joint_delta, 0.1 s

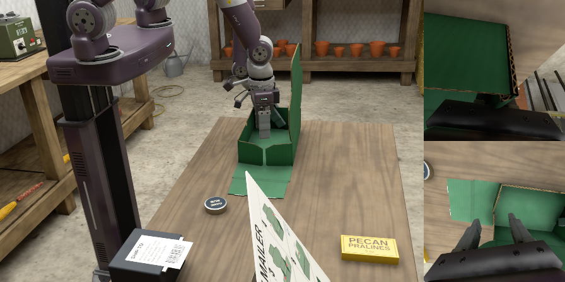R joints -9 46 30 76 -1 28 -10, 488 -121 122, 0 0 -100, -34 94 0, 60. L joints -11 65 24 94 14 -36 -4, 499 132 31, 54 4 -84, 1 100 5, 19. Torso joints 831. Base. Camera 714 -1188 640, -30 84 -45, 95 29 -8

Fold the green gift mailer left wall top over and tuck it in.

R500503498496500503499499 L495518506488515462483511 B500500500
